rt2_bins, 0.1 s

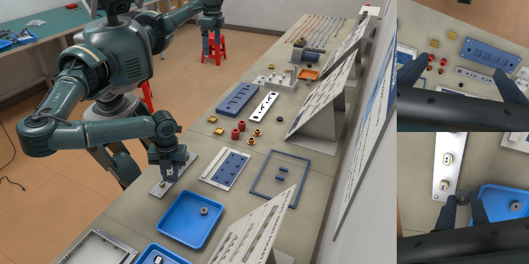R 389 -310 72, -1 0 -100, 95 32 -1, 24. L 344 172 322, 0 0 -100, 0 100 0, 110. Base. Camera 740 -846 725, -33 73 -60, 92 40 -3

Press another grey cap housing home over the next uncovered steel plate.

0 120 140 126 129 126 111 233 128 128 128 128 128 128 0 128 128 128
